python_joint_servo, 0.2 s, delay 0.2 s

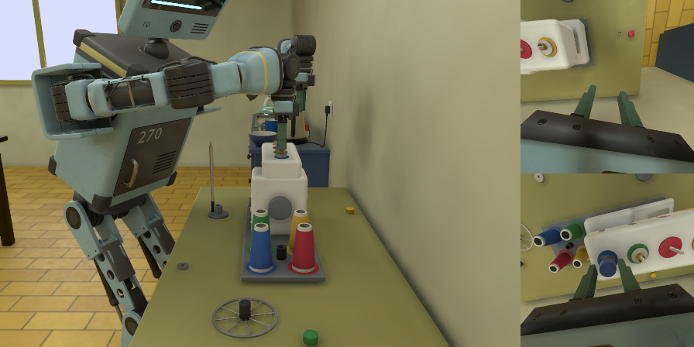R joints 124 -1 -85 78 -83 96 -130, 474 79 285, 0 0 -100, -49 87 0, 38. L joints 132 76 -81 116 -75 110 -126, 394 397 346, 0 0 -100, -20 98 0, 40. Torso joints 416. Base. Camera 968 -958 517, -46 85 -27, 88 48 0
right.servo_j([2.161, -0.018, -1.490, 1.362, -1.450, 1.673, -2.264])
right.gripper.move(0.038)
left.servo_j([2.298, 1.332, -1.415, 2.020, -1.313, 1.923, -2.201])
left.gripper.move(0.040)
torso.move(0.416)
base.move(0.000, 0.000, 0.000)

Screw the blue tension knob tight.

right.servo_j([2.149, -0.025, -1.475, 1.355, -1.468, 1.692, -2.746])
